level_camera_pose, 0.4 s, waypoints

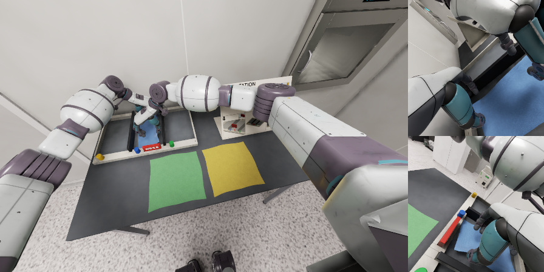R -291 566 475, 0 100 0, -97 0 -23, 56, tips 21 20 153, 30 96 154, 6 96 154. L -335 586 638, -3 98 18, -97 1 -22, 59, tips 21 -20 154, 30 -96 155, 6 -102 154. Base. Head -15 52. Camera 643, 0 78 62, 100 0 0
R427641369500600500403500477056t500500500i500500500m500500500 L416647409497598518403501478059t500500500i500500500m500500500 B500500500 E500500

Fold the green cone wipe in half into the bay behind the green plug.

R441614366499600502402499478056 L422636406497599515403501478056m500506501
